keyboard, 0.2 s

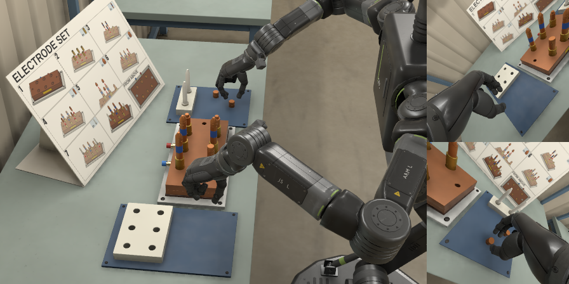R 61 1146 1686, 0 100 0, -99 0 11, 25, tips 15 27 125, 23 67 125, 6 67 126, -10 40 66, -21 39 60. L -14 1013 1081, 0 100 0, 90 0 -44, 26, tips 15 -26 125, 23 -67 125, 6 -68 125, -10 -40 66, -22 -39 59. Base. Camera 1192, 0 62 78, 100 0 0

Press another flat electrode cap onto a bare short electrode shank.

R> d1 f10 s1 L> x1
